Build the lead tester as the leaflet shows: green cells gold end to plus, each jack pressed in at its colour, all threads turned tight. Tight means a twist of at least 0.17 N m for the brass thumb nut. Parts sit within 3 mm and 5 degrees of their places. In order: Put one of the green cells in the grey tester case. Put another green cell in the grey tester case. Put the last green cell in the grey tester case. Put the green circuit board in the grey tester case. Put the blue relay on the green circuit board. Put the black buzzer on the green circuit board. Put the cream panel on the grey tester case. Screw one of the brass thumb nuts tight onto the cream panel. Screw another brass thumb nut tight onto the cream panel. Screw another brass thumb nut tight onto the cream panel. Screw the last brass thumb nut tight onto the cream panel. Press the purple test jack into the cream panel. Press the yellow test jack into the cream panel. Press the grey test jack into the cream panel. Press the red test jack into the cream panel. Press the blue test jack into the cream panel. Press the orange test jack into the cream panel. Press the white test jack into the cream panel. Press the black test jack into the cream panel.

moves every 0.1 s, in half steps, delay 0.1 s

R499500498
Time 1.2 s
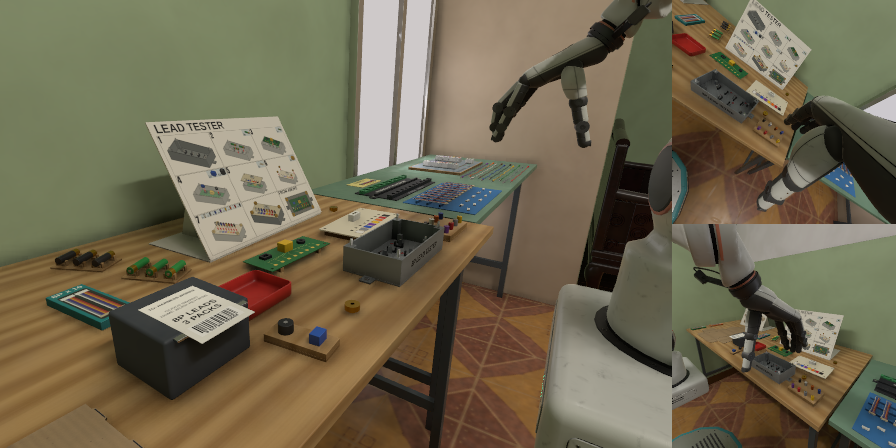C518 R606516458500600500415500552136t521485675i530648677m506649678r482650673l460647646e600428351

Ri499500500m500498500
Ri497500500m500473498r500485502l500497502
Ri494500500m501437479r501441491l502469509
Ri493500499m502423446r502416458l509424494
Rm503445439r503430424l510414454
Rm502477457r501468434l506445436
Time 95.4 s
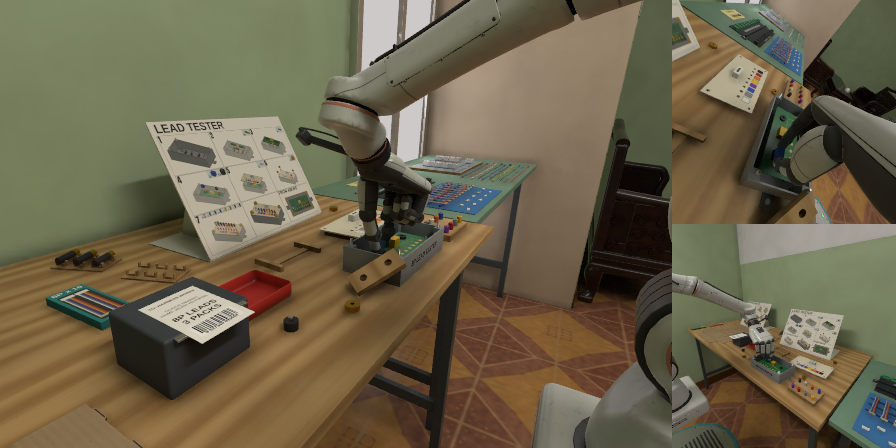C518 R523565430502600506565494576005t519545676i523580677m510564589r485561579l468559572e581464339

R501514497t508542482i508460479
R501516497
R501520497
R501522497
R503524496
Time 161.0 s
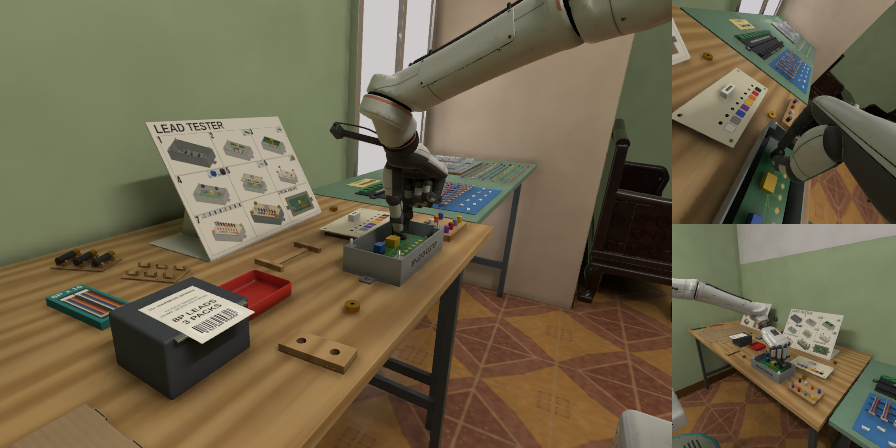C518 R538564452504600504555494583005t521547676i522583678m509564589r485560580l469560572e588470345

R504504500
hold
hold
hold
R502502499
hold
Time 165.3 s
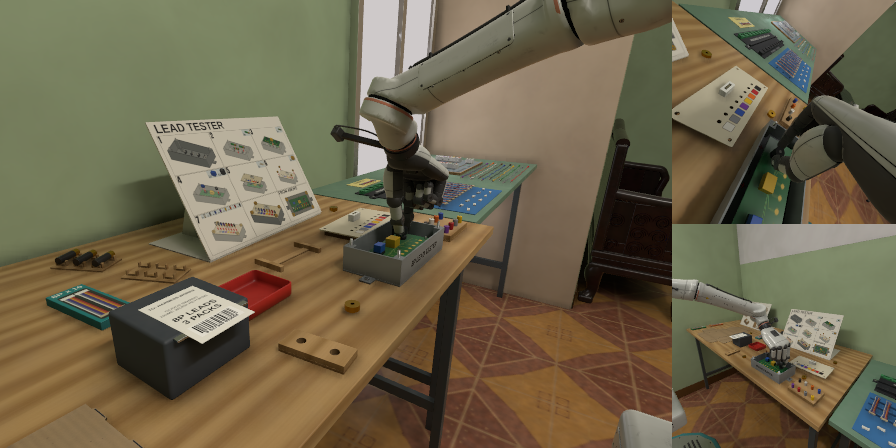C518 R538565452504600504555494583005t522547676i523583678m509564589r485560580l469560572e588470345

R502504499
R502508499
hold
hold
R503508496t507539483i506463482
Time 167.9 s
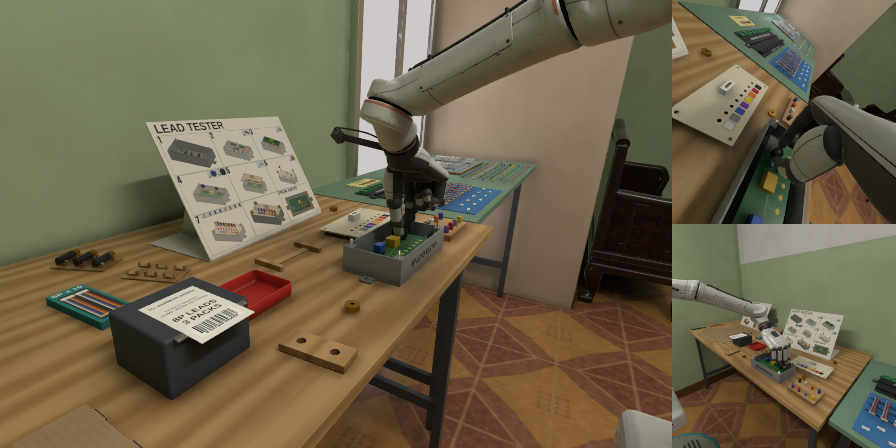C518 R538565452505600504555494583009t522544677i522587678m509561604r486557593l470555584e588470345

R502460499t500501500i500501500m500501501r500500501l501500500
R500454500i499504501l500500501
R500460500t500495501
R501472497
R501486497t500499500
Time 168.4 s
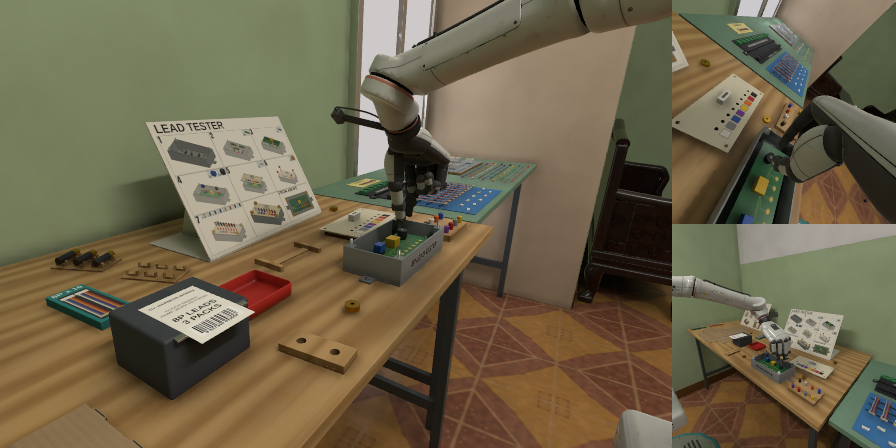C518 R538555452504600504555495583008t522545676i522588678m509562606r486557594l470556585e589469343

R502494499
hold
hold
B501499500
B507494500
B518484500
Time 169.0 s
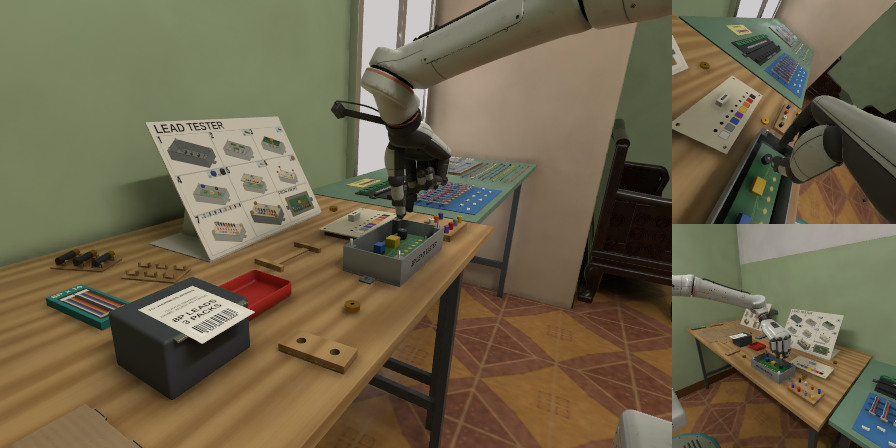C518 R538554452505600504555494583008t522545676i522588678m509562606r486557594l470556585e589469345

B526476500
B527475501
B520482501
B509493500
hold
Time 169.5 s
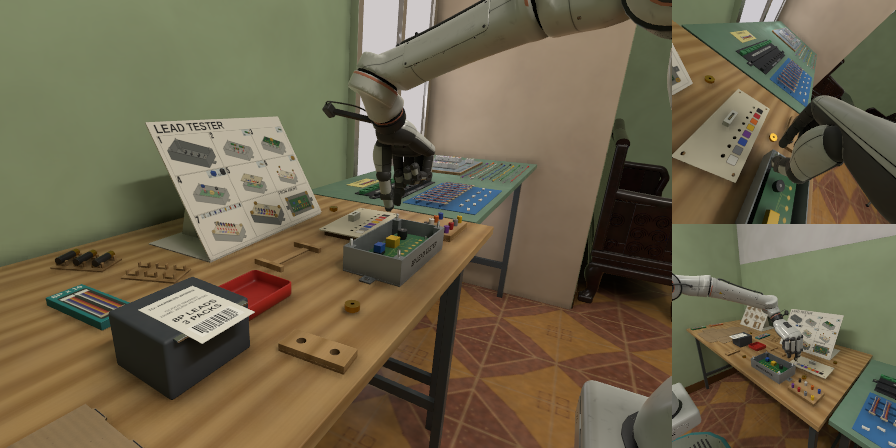C518 R533555468505600503555495584008t522545676i522588678m509562606r486557594l470556585e585469359

hold
hold
hold
hold
hold
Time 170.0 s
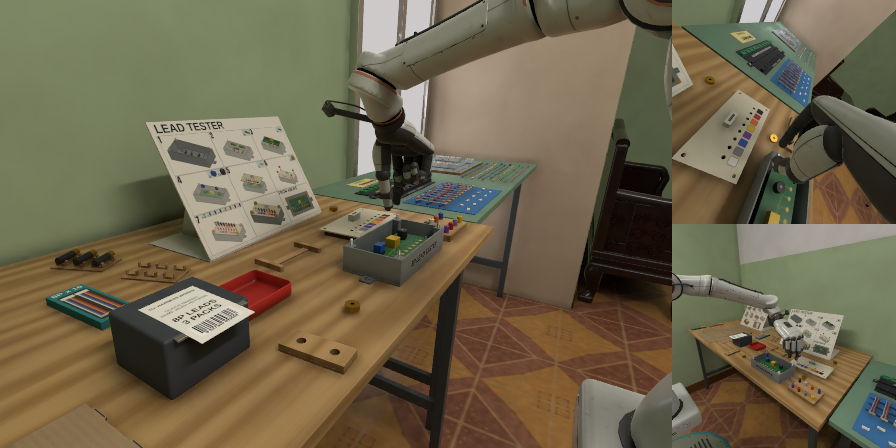C518 R533554467505600504555494583008t522545676i522588678m509562606r486557594l470556585e585469359

R497498506500488500500
R493500516500474500500
R489500522500462500500
R484500529501452502500
R483500535502446503500
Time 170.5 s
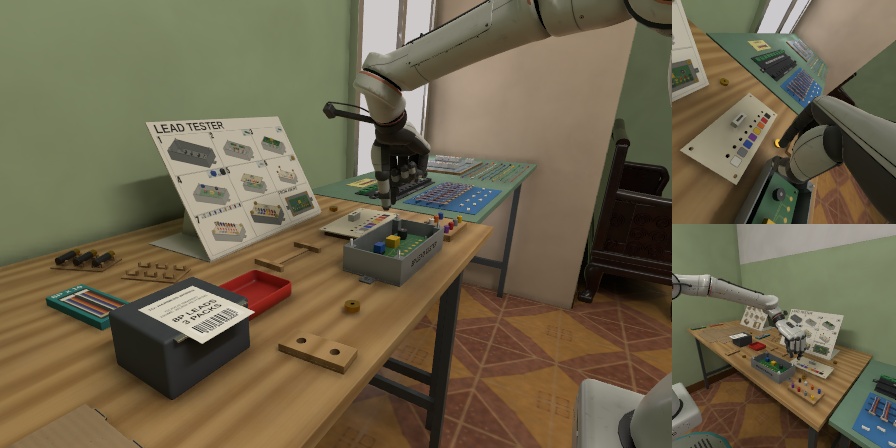C518 R531555471504600504535495593008t522545676i522588678m509562606r486557594l470556585e587469358

R482500537504442503500
R482500537504440503500
R481500536502440503500
R483498535502446503500
R486496533502454503500
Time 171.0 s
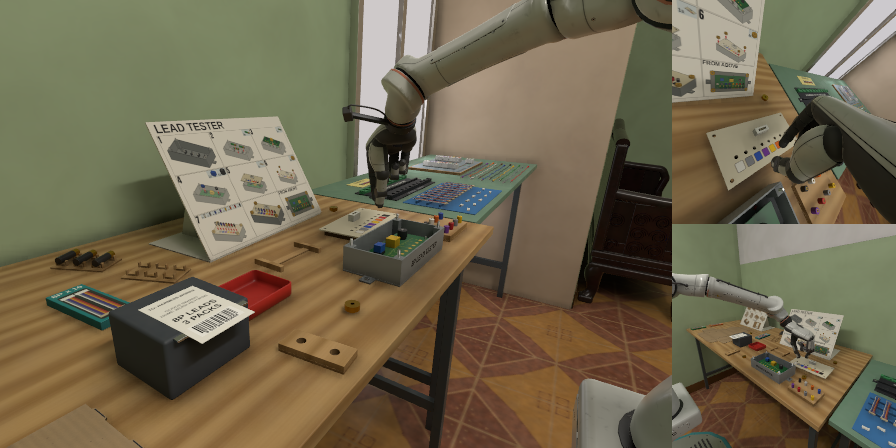C518 R525556481502600505481496598008t522545676i522588678m509562606r486557594l470556585e590469362

R487498530502456503500
R488500527502458503500
R486498528502458503500
R486498528502456503500
R487500530500454504500
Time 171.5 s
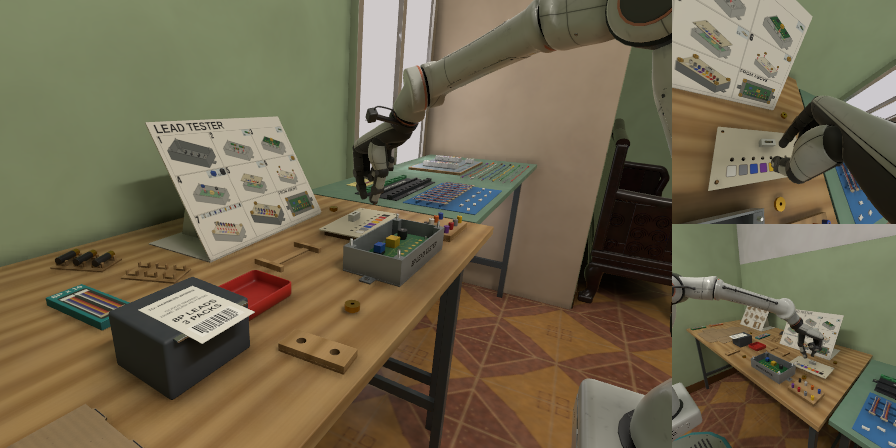C518 R521556489499600505443495582008t522545676i522588678m509562606r486557594l470556585e589473371

R487500530500456504500
R486498528500458504500
R486498524499462503500
R492500518501470502500
R495498512501480502500
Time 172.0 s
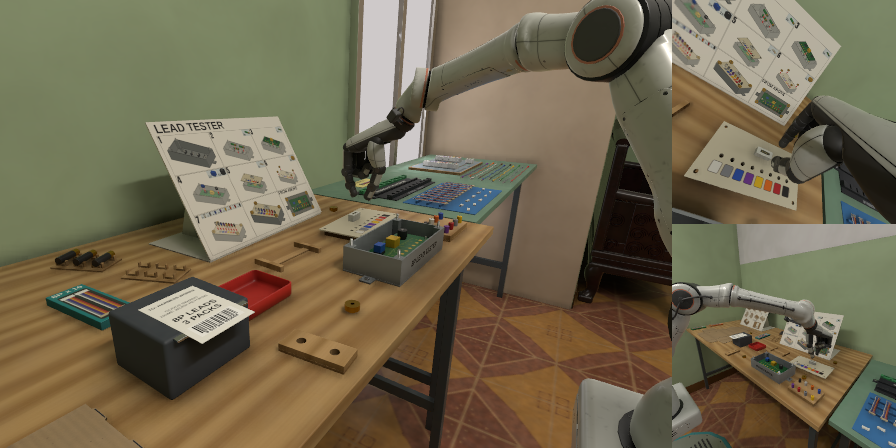C518 R517557497496600503416495554008t522545676i522588678m509562606r486557594l470556585e587482386

R498496505499490503500
hold
hold
hold
hold
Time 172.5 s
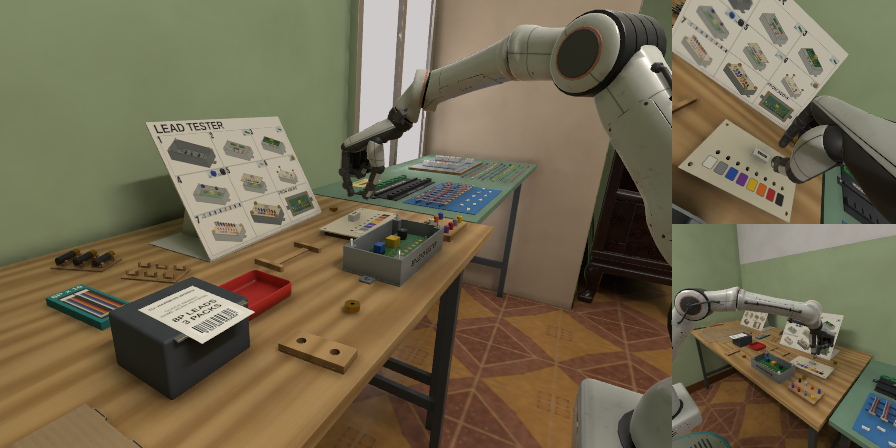C518 R516557498495600503413494548008t522545676i522588678m509562606r486557594l470556585e587484388

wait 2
R495516487500502500500
R489532476
R489544476501502502500i501500500
R494544485
R498536492500502500500
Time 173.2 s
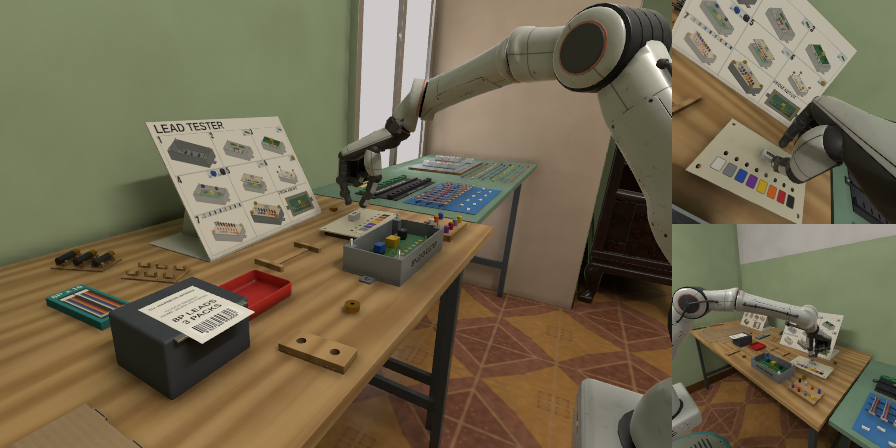C518 R514565494495600503413494550008t522545676i522588678m509562606r486557594l470556585e586482386

R500524496i499501500
R501510497
R501502497
hold
Rt500502500i500497500
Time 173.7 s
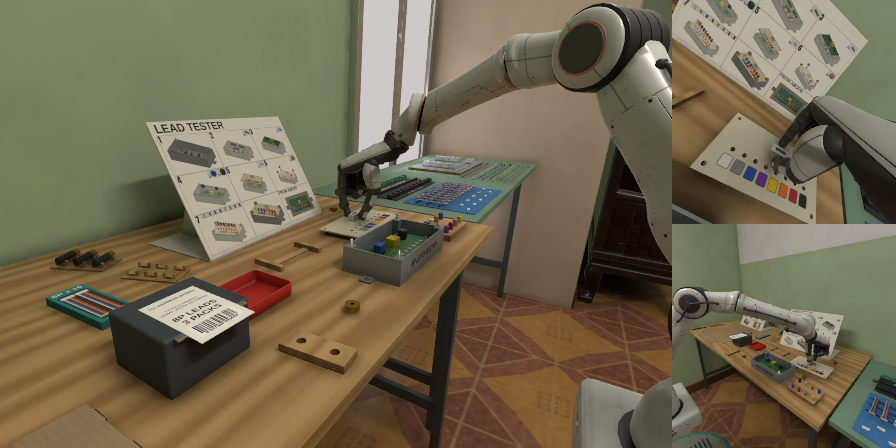C518 R514570494495600503414494550008t521545676i522588678m509562606r486557594l470556585e586483386

Rt500504500i500495500
Rt500504500i501495500
Rt500504500i501494500
Rt500499500i500499500
Rt500503499i500496498m500499499r500500499l501500499
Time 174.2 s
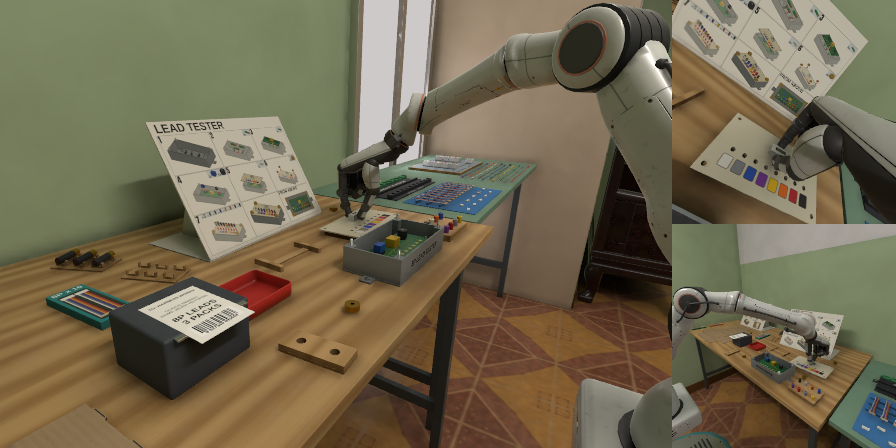C518 R514570494495600503414494550003t522548677i523583679m509562606r486557594l470556585e586483386

Rt501507498i501492497m500499495r500500496l501500496
Rt501510497i502491497
Rm500500495r500500496l501501496
Rt501510497m500500495r500500496l501501496
Rr500501496
Rm500500496r500501496l500501497
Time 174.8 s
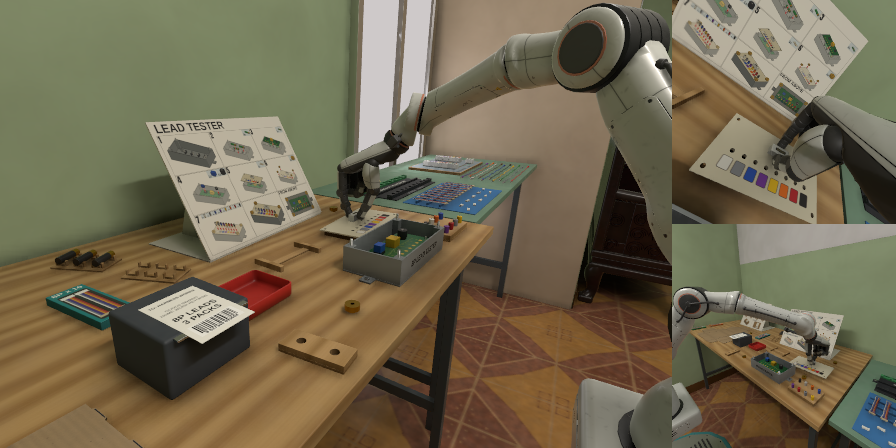C518 R514570494495600503414494550001t522549676i523582678m509562598r486557588l470557579e586483386

Rm500500496r500501496l500501497
hold
Rm500500496r500501496l500501497
R501496497m500500496l500501497
hold
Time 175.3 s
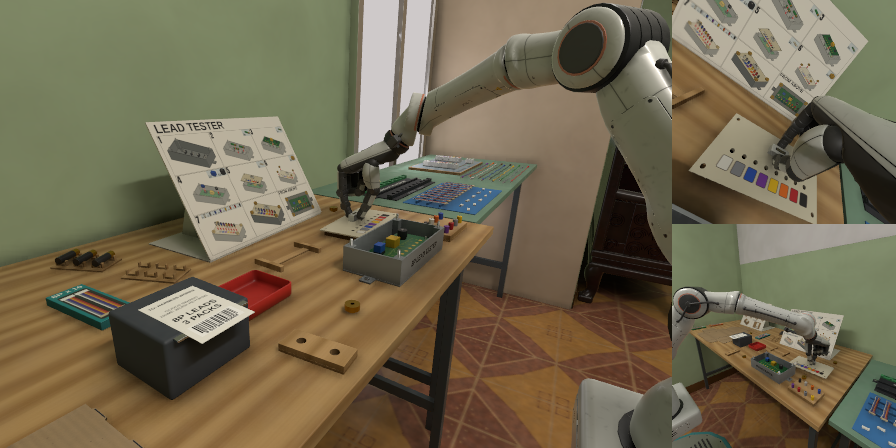C518 R514570494495600503414494550001t522549676i523582678m509562593r486558582l469558574e586483386

Rm500501497r499502498l500501498
hold
hold
R501480497t501514496i501487496m500501500r500501500
R501462497t502516495i502485495
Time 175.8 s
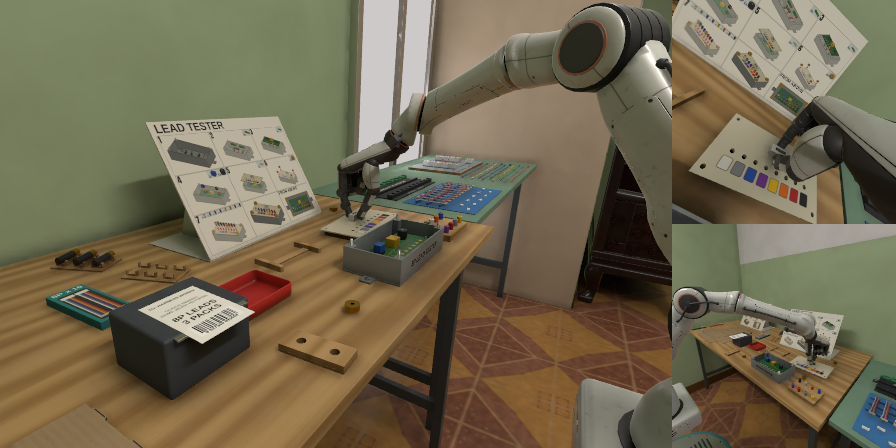C518 R514569494495600503414494550001t522549676i523582678m509563589r486560580l469560572e586482386

R503442489502502499500t502517495i502484495r500501499
R506432478
R512428455500502500500
R519440430500504500500
R523460410500504500500
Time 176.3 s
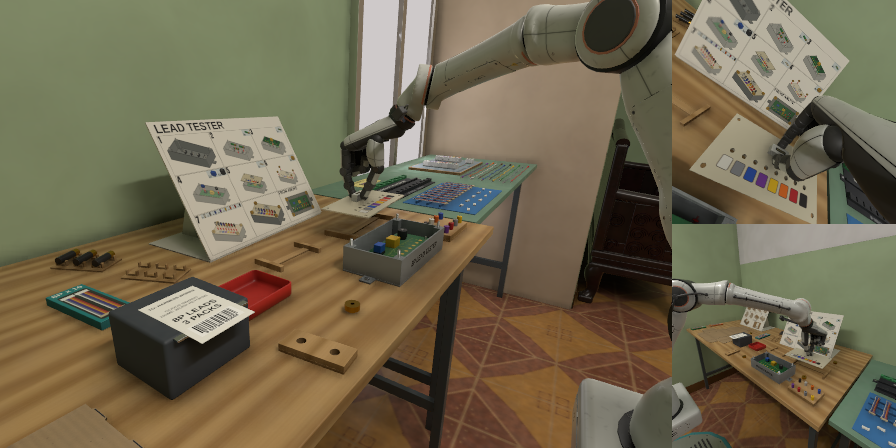C518 R516552485495600504415493552001t522550676i523581678m509564589r486561579l469560572e590474374

R525478401
R526490403497502499500
R523496410497504499500
R520500420
R518504433
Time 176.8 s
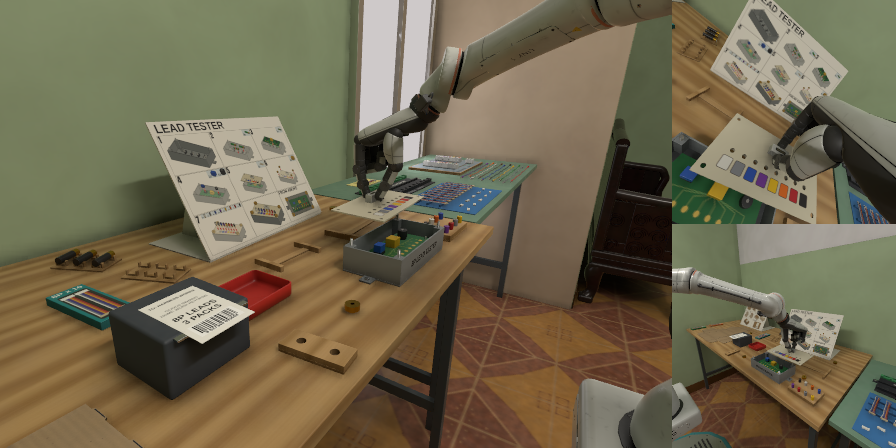C518 R523549460494600505417492555001t522550676i523581678m509564589r486561579l469560572e599465351

R512512459496502497500
R507518480
R502514492
hold
hold
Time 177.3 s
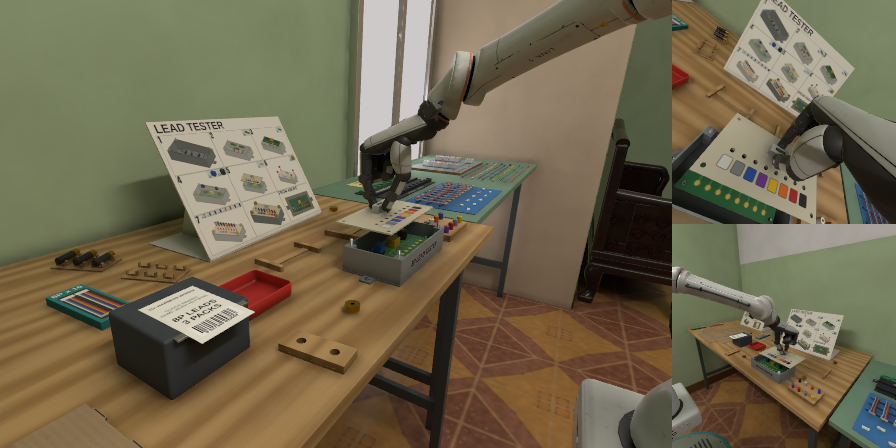C518 R524552454495600504417494556001t522550676i523581678m509564589r486561579l469560572e601464346

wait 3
R502500499
hold
hold
R500498500
hold
hold
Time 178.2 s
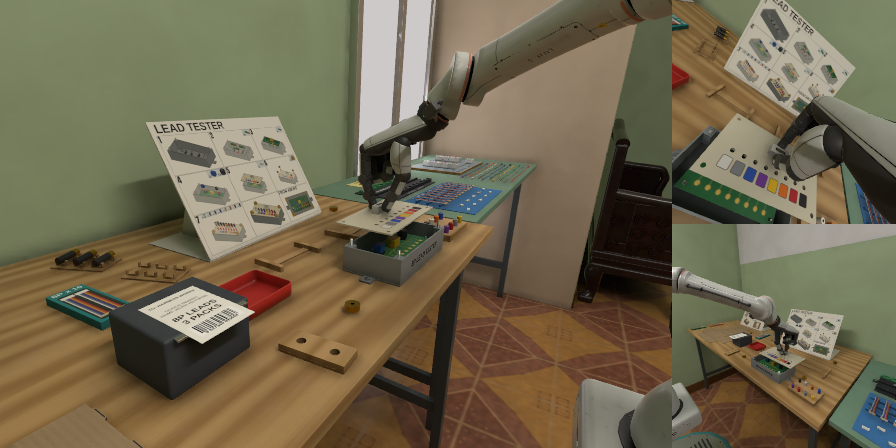C518 R524552454495600503417494556001t522550676i523581678m509564589r486561579l469560572e601464347

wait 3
R508498482
R514498463
R519500451498502501500
R519504451
R513508465498502501500
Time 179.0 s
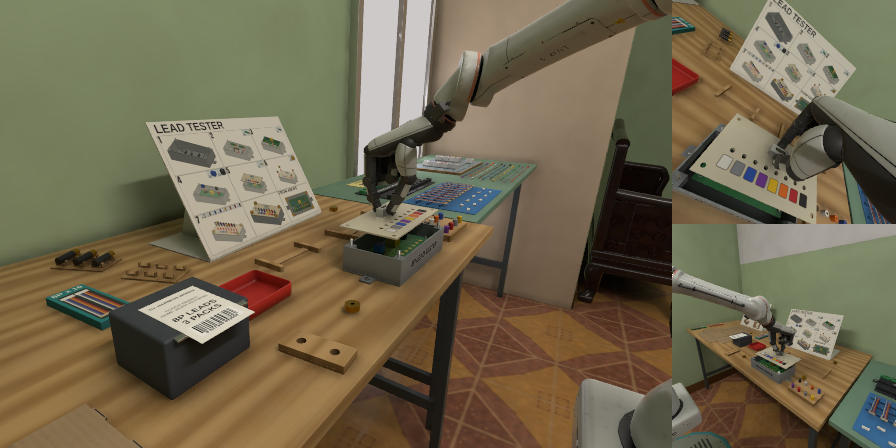C518 R527553446495600503418494556001t522550676i523581678m509564589r486561579l469560572e605463338

R507512480
hold
hold
R500498500
hold
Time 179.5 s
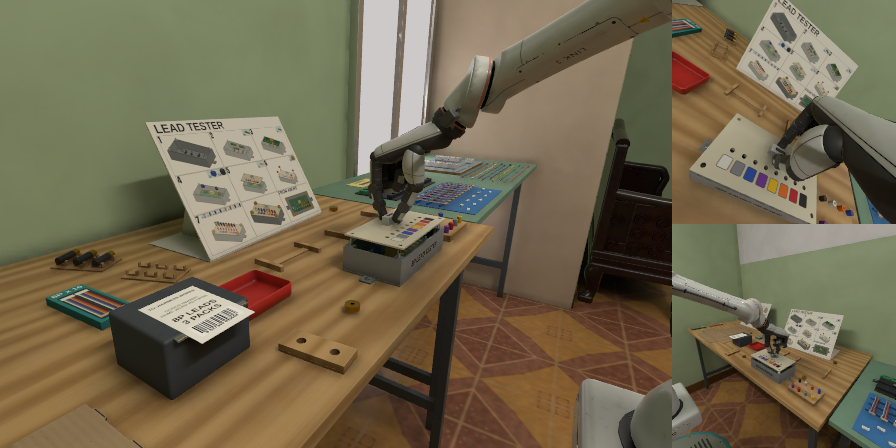C518 R529555443494600503418494557001t522550676i523581678m509564589r486561579l469560572e606463337

hold
R500504500
R500508500
R500510500
R502508499
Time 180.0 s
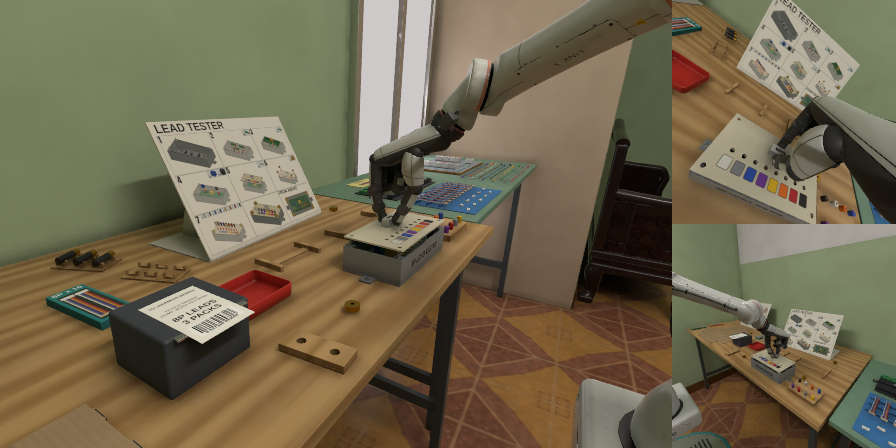C518 R528557443494600502418494557001t522550676i523581678m509564589r486561579l469560572e605463337

R502508499
R502508499
R500508500t503517494
R500508500
R500508500
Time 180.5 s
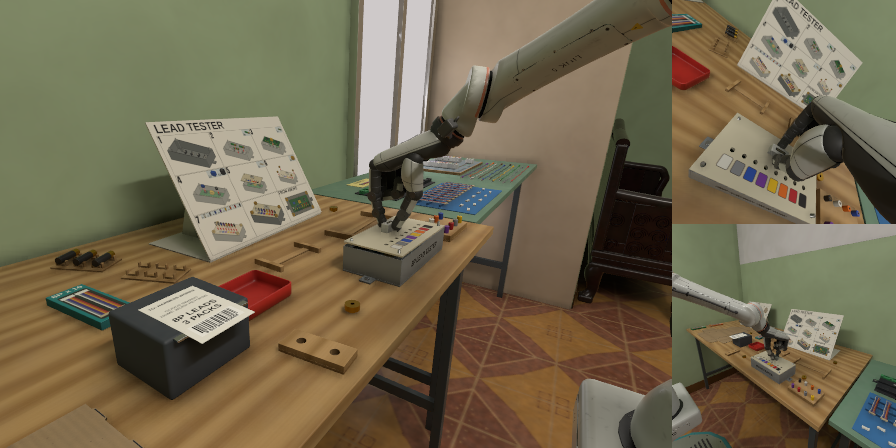C518 R528559443494600502418494557001t522550676i523581678m509564589r486561579l469560572e605463338

R502506499
R502504499
R502498499
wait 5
R502500499t501508498i501492498
Rt499500500i500499500
Rt500499500i500501500
R500498500t500498500i500501500
R500496500t500498500i500502500
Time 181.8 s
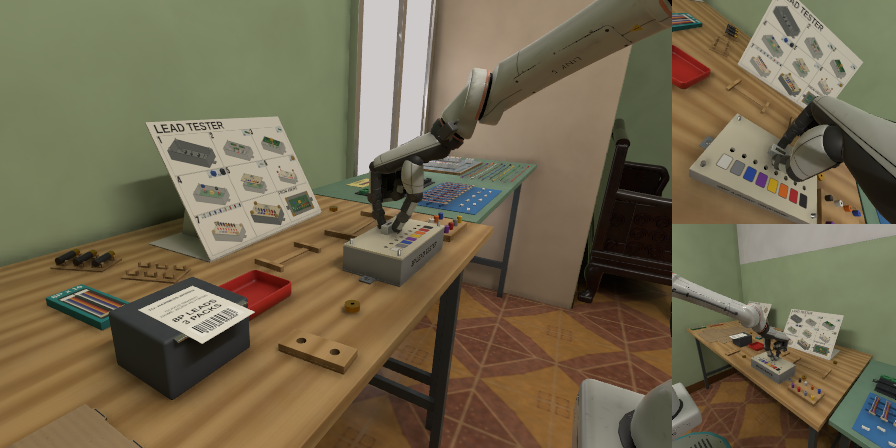C518 R529560443494600502418494557004t522548676i523583679m509564589r486561579l469560572e605463338

R500494500t500498500i499503500
R502494499t500498499
Rt500499500i499504500m500500503r500499502l500499502
Rm500498509r500497509l501497507
Rm500499506r500499507l501498505
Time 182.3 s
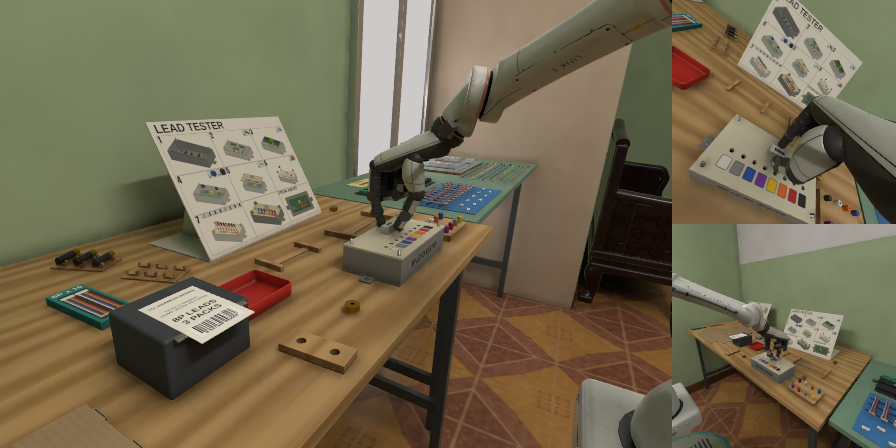C518 R529559443494600502418494557008t522545676i522587679m509564591r486560581l469559573e605463338

R500496500m500499509r500499504l501498508
R500482500t500499500m500500508r500500503
R501464502l501499506
R507450512r500500503l501500503
R513448527m499500502r500500503
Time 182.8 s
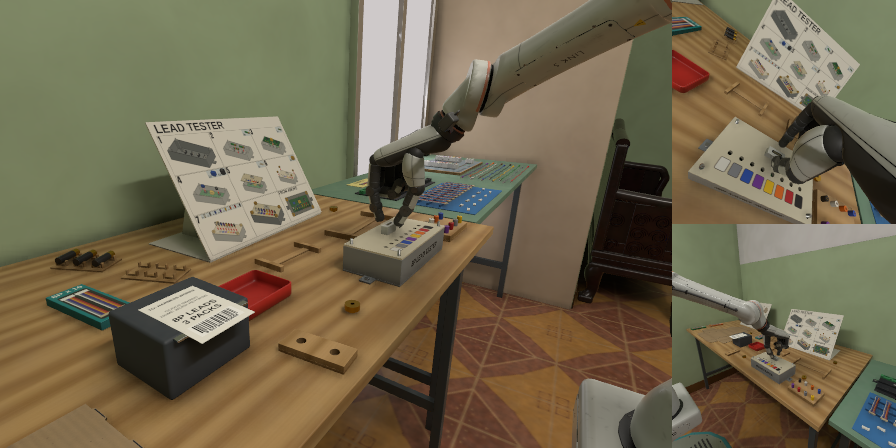C518 R529554443494600503418494557009t522545676i522589679m509562604r486558589l470556583e606463337

R518466540r500500503l500500501
R520488544
R513498527r500499502
hold
R502498499l501500500
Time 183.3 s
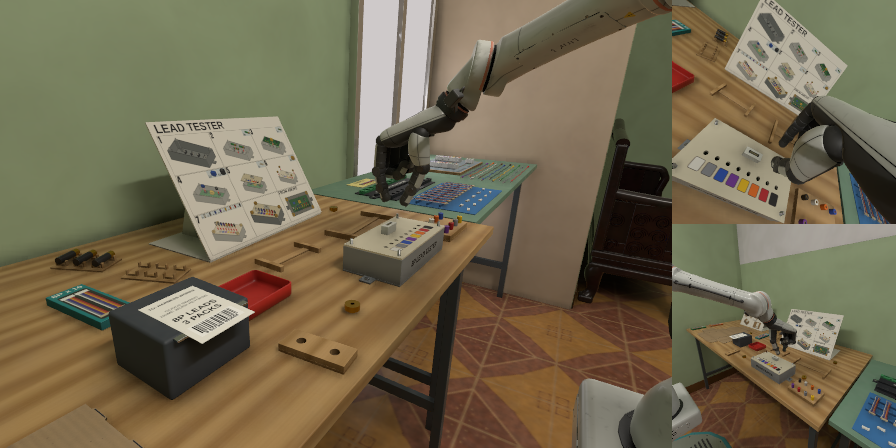C518 R532548452494600502418494557009t522545676i522589679m509562605r486558593l469556584e604463342

hold
hold
Rt499494502i499508502
Rt499476504i498528503
Rt500458502i499547500
Rt501453498i500549495
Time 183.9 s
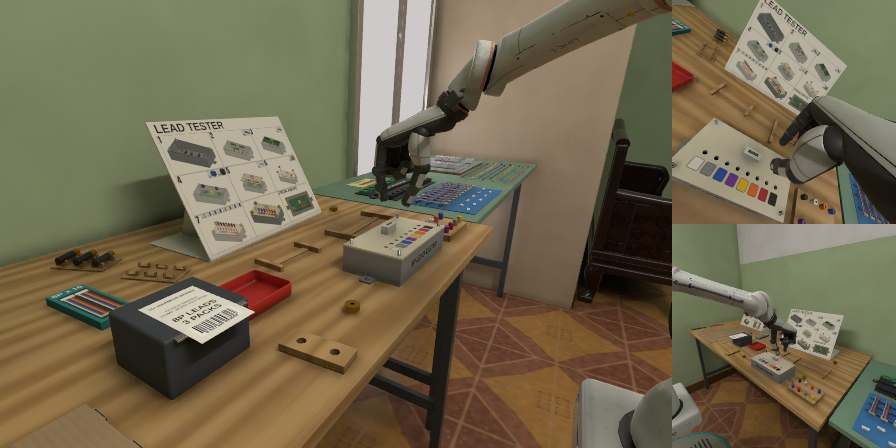C518 R533548452494600502418494557046t521522680i520617682m509562606r486557593l470556584e604463341

Rt501463495
hold
hold
hold
hold
